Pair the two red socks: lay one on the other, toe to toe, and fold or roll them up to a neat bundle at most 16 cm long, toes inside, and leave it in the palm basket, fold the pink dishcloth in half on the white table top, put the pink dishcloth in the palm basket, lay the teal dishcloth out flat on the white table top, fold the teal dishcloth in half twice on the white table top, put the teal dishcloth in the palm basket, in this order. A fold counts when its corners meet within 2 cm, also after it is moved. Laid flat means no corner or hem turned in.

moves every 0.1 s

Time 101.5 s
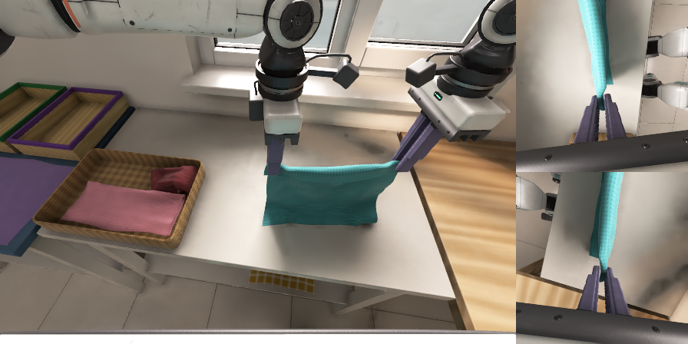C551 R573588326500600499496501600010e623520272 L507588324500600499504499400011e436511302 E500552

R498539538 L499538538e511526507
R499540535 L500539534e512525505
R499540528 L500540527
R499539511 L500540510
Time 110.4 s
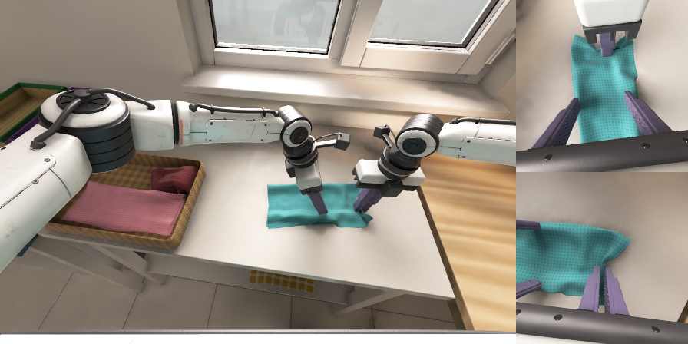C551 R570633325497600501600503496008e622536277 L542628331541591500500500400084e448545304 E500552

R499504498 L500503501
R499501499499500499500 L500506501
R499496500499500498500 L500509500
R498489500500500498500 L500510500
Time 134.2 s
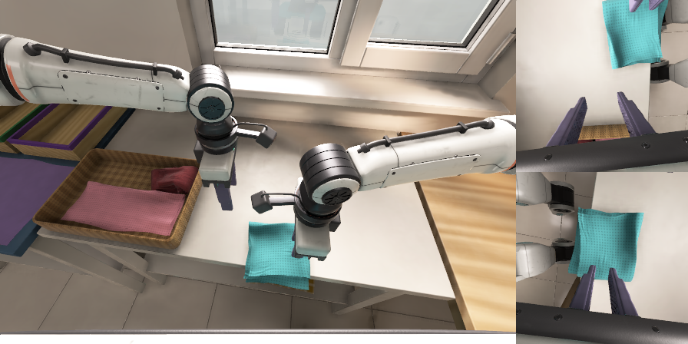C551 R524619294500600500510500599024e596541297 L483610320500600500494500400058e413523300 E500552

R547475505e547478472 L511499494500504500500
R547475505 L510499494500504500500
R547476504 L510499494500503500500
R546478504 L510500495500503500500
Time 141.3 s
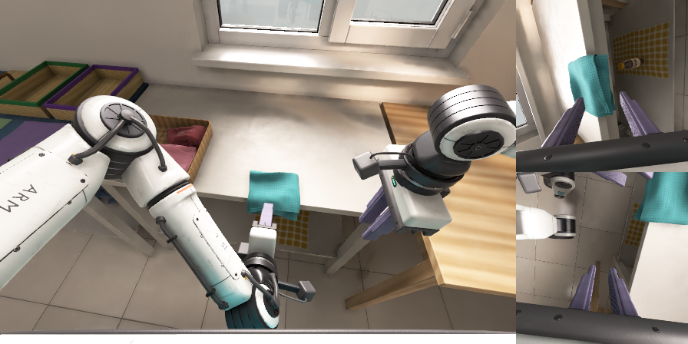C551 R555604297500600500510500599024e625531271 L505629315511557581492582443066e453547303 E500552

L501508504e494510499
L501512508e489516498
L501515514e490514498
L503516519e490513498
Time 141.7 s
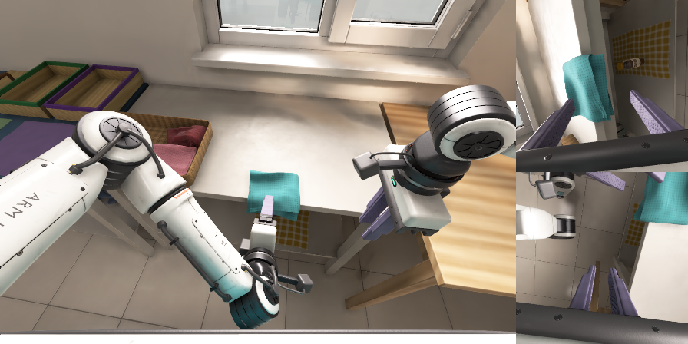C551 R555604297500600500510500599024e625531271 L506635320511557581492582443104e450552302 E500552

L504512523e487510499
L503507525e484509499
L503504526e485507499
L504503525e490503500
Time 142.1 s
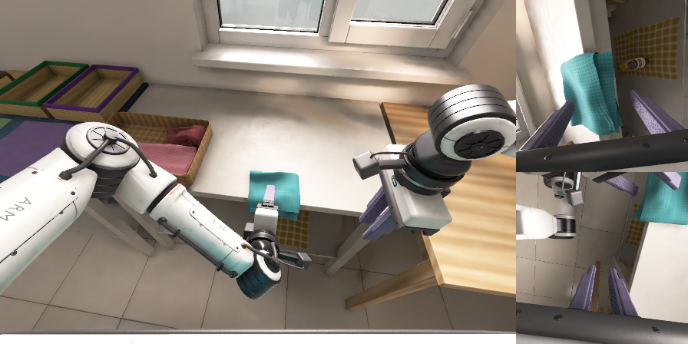C551 R555603297500600500510500599024e625531271 L508638331511557581492582443104e444557302 E500552

L504500523e496498501
L503499519e499496501
L502498514
L501499510
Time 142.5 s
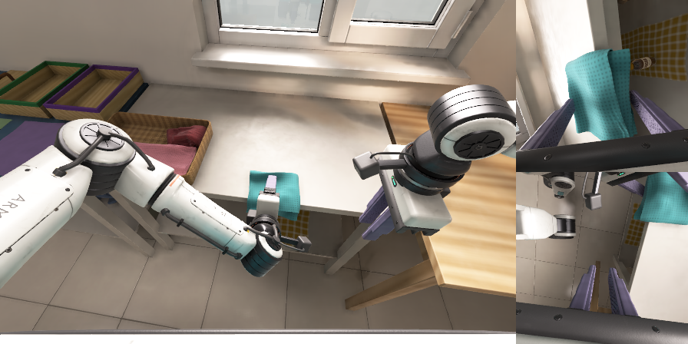C551 R555604297500600500510500599024e625531271 L509638338511557581492582443104e443556302 E500552

L501499505
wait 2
L500500500
hold
L499498498
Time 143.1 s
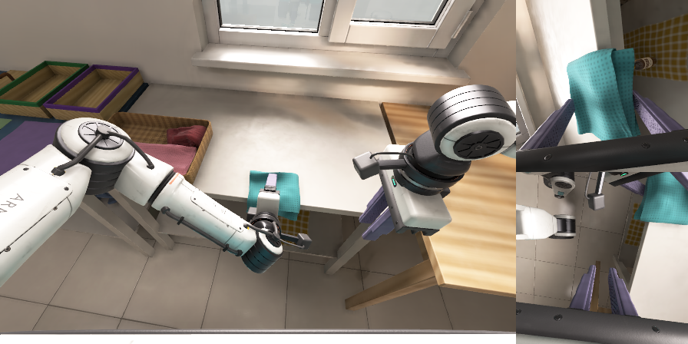C551 R555604297500600500510500599024e625531271 L509637339511557581492582443104e443555302 E500552

L499495495
L499491493
L499489492
L498487493
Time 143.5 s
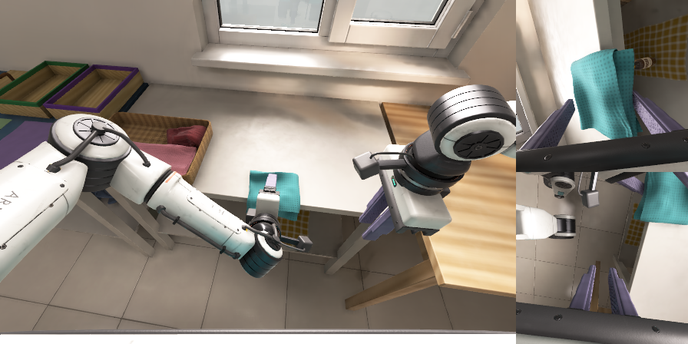C551 R555604297500600500510500599024e625531271 L508634336511557581492582443104e442554303 E500552

L499486495
L500485498
L500485500e500487503
L500484502
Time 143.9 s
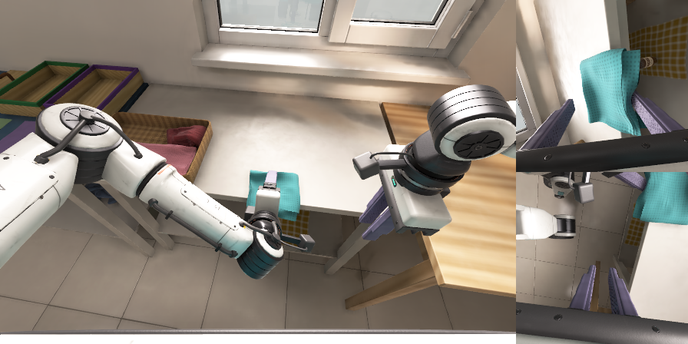C551 R555604297500600500510500599024e625531271 L508627335511557581492582443104e441549304 E500552

L501485502
L500488503
L500492503
hold
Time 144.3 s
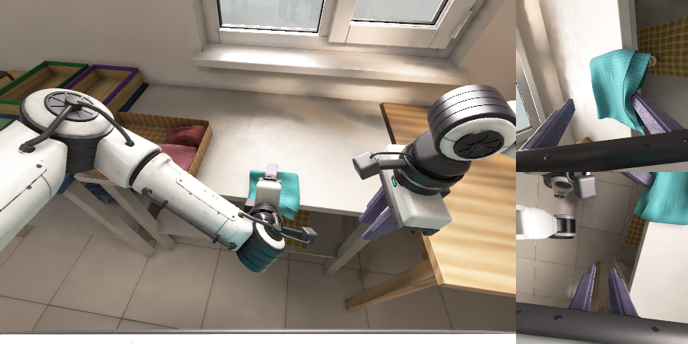C551 R555604297500600500510500599024e625531271 L508622336511558581492582443104e440546304 E500552

L500499500
hold
hold
hold
L500500496
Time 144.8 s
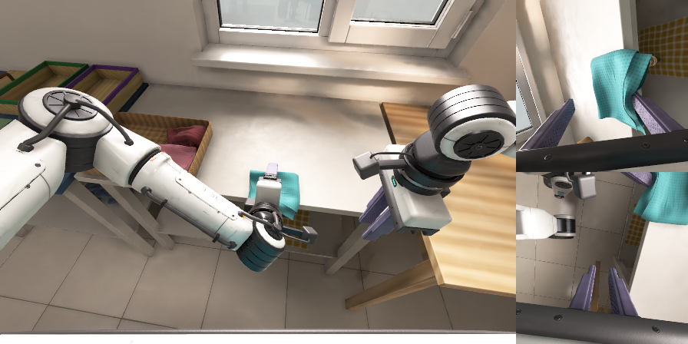C551 R555604297500600500510500599024e625531271 L508622336511557581492582443104e440546304 E500552

L499501491
L498503484
L496505480501500500500
L492510478504500499500
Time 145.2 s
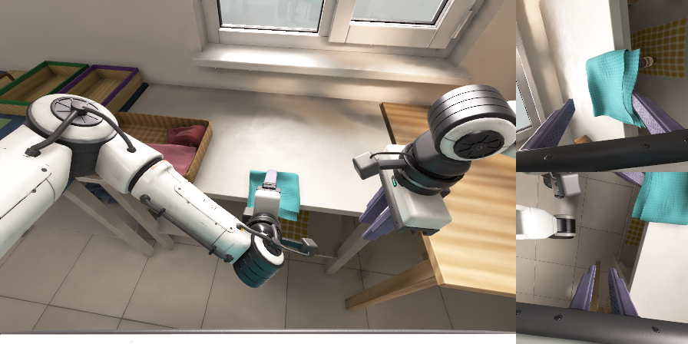C551 R555604297500600500510500599024e625531271 L507623330511557581492582444104e440548304 E500552

L487514479507500499500
L484516483509500499500e507522494
L483515488510499498500e502525492
L489509494507499499500e498519494
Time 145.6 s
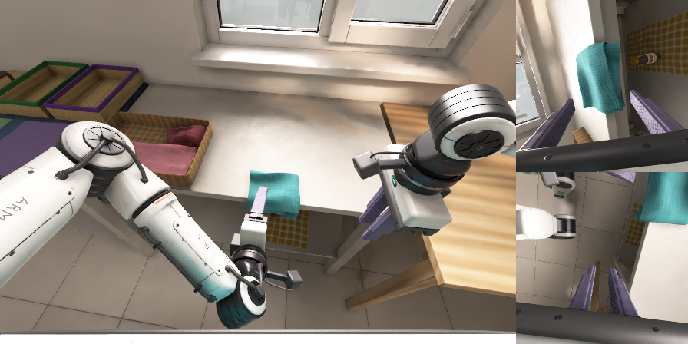C551 R555604297500600500510500599024e625531271 L501629322512546588494589455104e442558301 E500552

L495503498
L499501500
hold
hold
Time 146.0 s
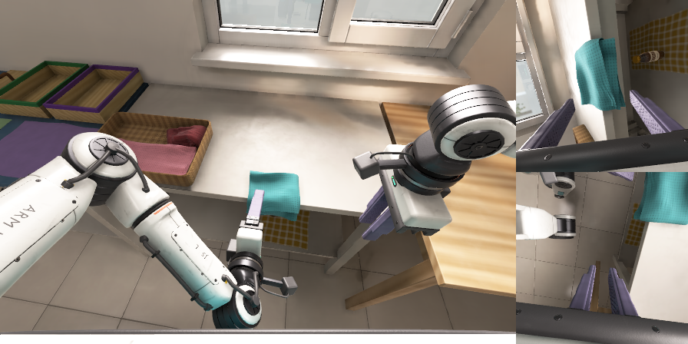C551 R555604297500600500510500599024e625531271 L500630322512544589494590457104e442560300 E500552

hold
hold
hold
hold
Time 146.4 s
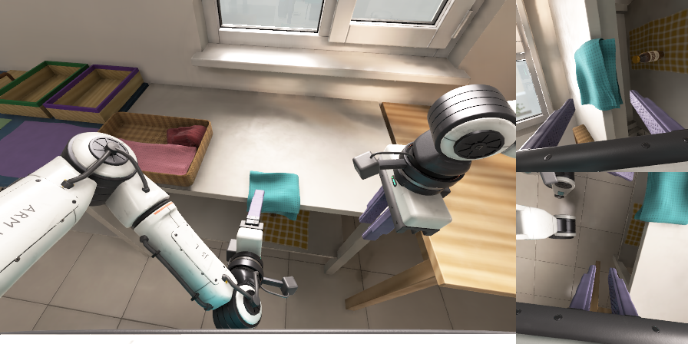C551 R555603297500600500510500599024e625531271 L500630322512544589494590456104e442560300 E500552

hold
hold
hold
hold
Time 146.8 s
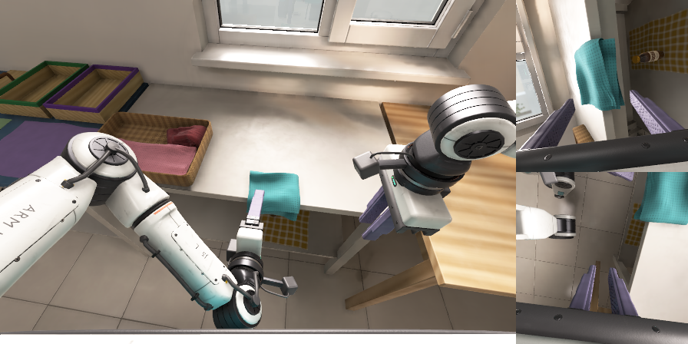C551 R555603297500600500510500599024e625531271 L500630322512544589494590456104e442560300 E500552

hold
hold
hold
L500505501504500499500e499513495
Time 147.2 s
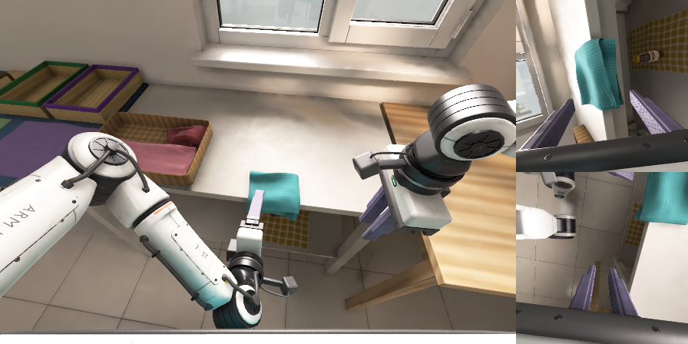C551 R555603297500600500510500599024e625531271 L500630322512544589494590456104e442560300 E500552

L501511503508500499490e498526489
L501515507512500498500e499532485
L502516513514501498500e500532483
L503512520513501498500e496526485
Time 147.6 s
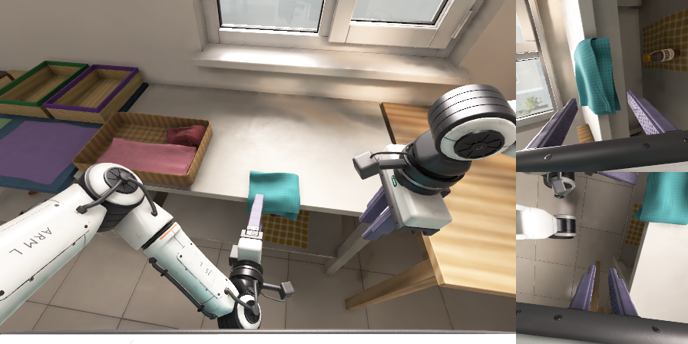C551 R555603297500600500510500599024e625531271 L500636325513528595496596472094e441573295 E500552

L504506527510500498500e492519488
L504502528506500499500e490511492
L504499524503501500500e491505496
L502495515e491501499
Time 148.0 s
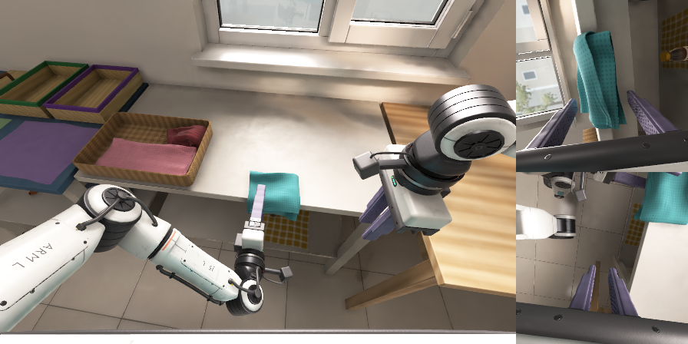C551 R555604297500600500510500599024e625531271 L502638337513517598498599483094e438579290 E500552

L501491505e491500500
L500490495e489503497
L499491489e488507494
L498491486e488509492
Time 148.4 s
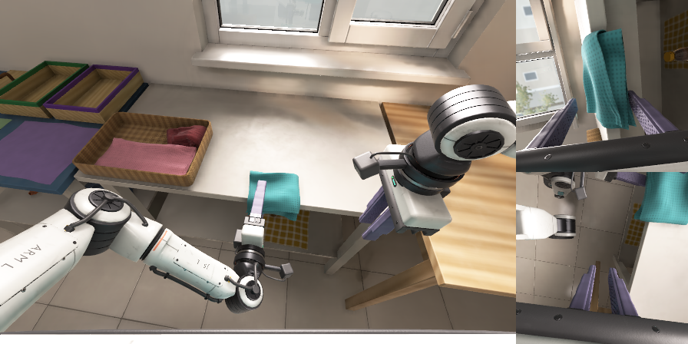C551 R555604297500600500510500599024e625531271 L502634336514518597497598482094e433580289 E500552

L498489487e488509492
L498486490e488507492
L499484494e489505494
L499483496e492501498
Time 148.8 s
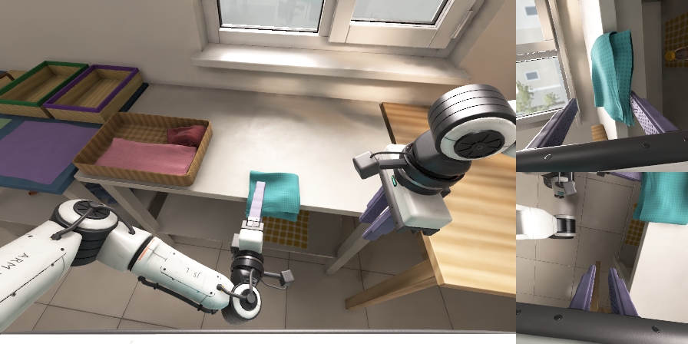C551 R555603297500600500510500599024e625531271 L501628331514518597497598482094e428583286 E500552

L499483497
L500484498
L500488499e496500499
L500493500e497502497
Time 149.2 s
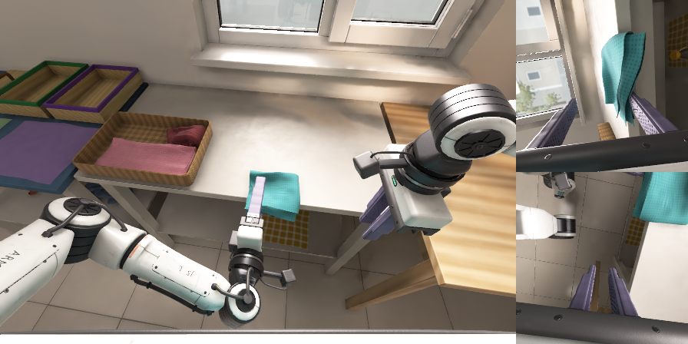C551 R555603297500600500510500599024e625531271 L501621330514518597497598483094e425582286 E500552

L500498500
hold
hold
hold
L500501500500500500478
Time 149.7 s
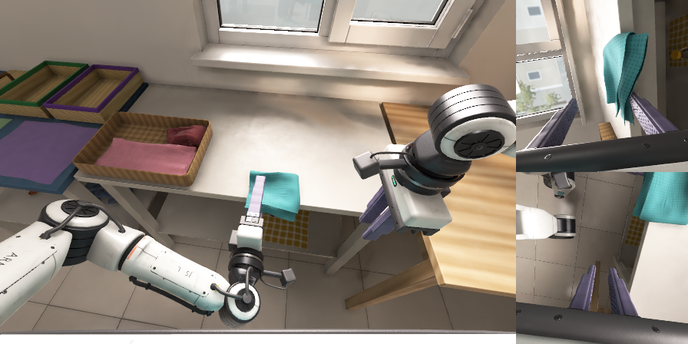C551 R555603297500600500510500599024e625531271 L501621330514517598497598483094e425582286 E500552

L500502500500500500461
L500503499
L500505499500500500460
L500507499500500500460
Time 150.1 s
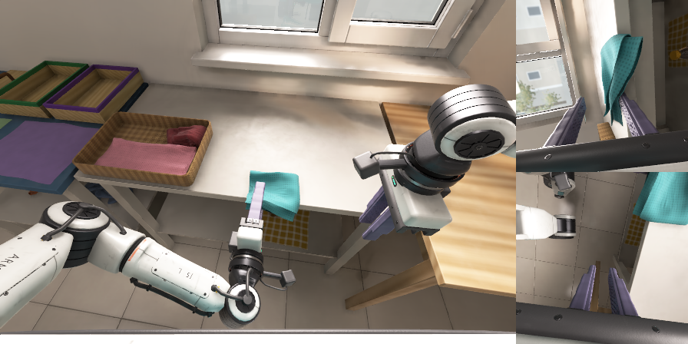C551 R555603297500600500510500599024e625531271 L501622330514517598498598483052e425583286 E500552

L500509498500500500460
L500510498500500500477
L500509498500500500490
L499508498500500500490
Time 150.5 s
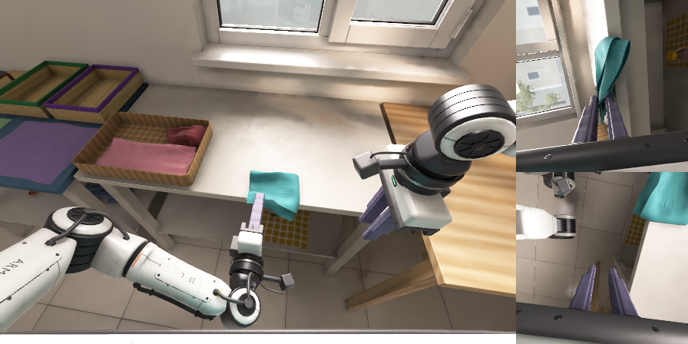C551 R555603297500600500510500599024e625531271 L501626329513517598498599483011e426585284 E500552

L500508498500500500493
L500508498500500500495
L500507498
L500505498
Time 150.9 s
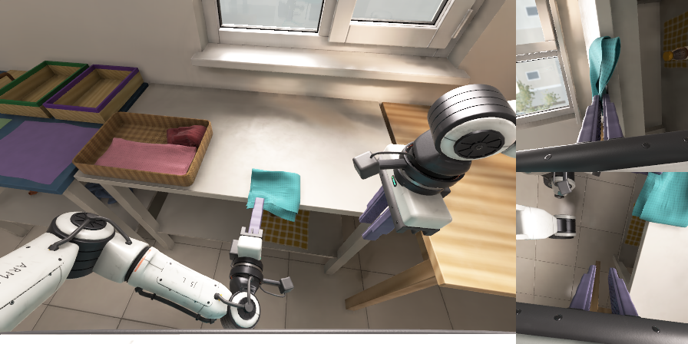C551 R555603297500600500510500599024e625531271 L501629328513517598498599483005e426586283 E500552

L500505498
L500504498500500500490
L500503498
hold
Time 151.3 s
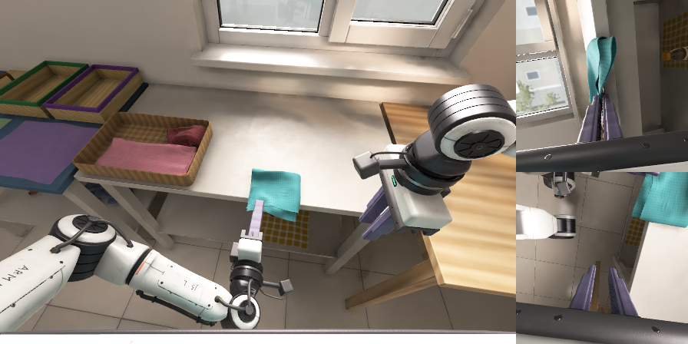C551 R555603297500600500510500599024e625531271 L501631327513517598498599483005e427587282 E500552

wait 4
L500499500
L500498500
L500496501498500500500
L500494502496500501500
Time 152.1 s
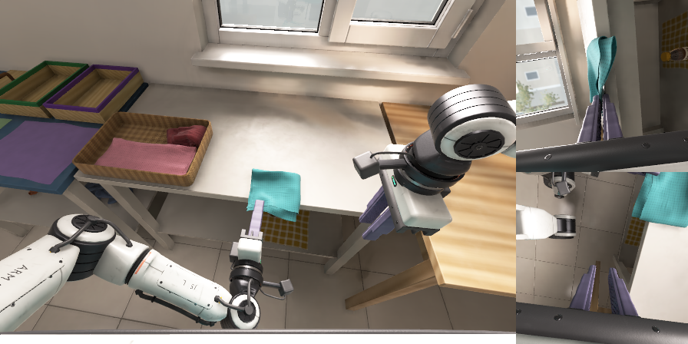C551 R555603297500600500510500599024e625531271 L501630327514518597498598482005e426587282 E500552

L500489504492500501500e495488510
L500484508488500502500e492482514
L501479513484500502500e490477516
L502474517483500502500
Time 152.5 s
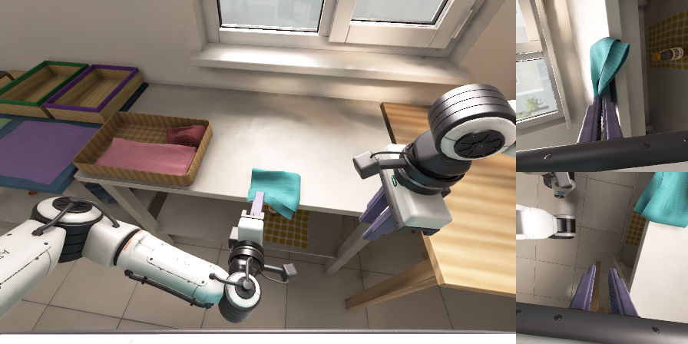C551 R555603297500600500510500599024e625531271 L501623331513535593495594465005e423579288 E500552

L501468521483500503500
L499464523484500503500
L493461522486500502500
L487459520488500501500
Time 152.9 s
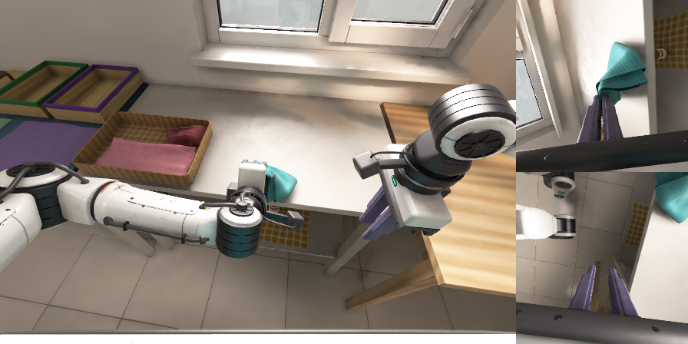C551 R555603297500600500510500599024e625531271 L500608340511557582492582444005e418566294 E500552

L482458518490500501500e483465508
L479458517491500502500
L477461517492499502500
L474466518492499501500
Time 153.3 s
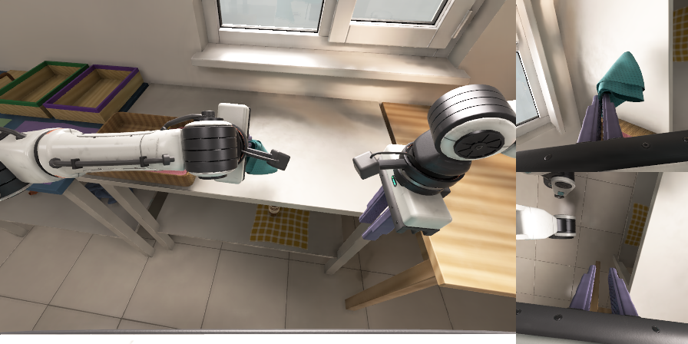C551 R555603297500600500510500599024e625531271 L491589348510568573491573433005e410552297 E500552

L468476520494500501500
L462485522496500500500
L457493524497500500500
L455498525
